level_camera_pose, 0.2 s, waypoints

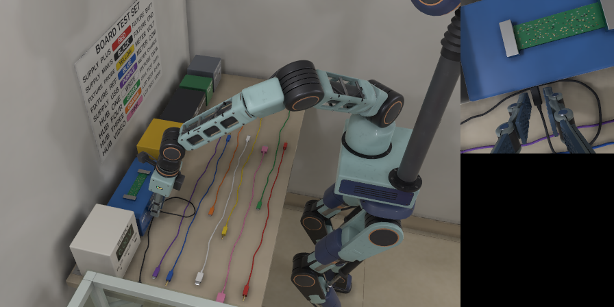R -218 1014 850, -27 96 7, 24 0 97, 22. Base. Camera 1074, 0 68 73, 100 0 0
R445753463473596507524500597022 B500500500

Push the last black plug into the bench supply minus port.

R447747460473596505519500598022
